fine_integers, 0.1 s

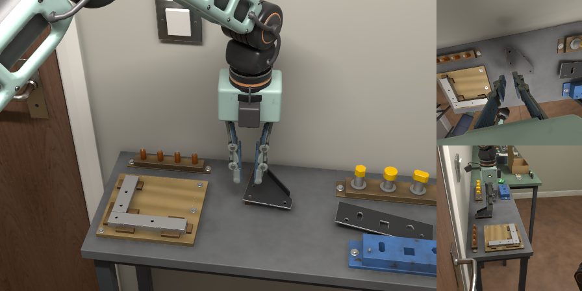R 619 76 74, -1 1 -100, 72 -70 -1, 21. Camera 38 -542 829, 49 59 -64, 76 -65 -2
61941,7611,7398,-28854,-12217,46,2098

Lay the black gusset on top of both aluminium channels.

64816,6590,7198,-26786,-16223,-67,2098
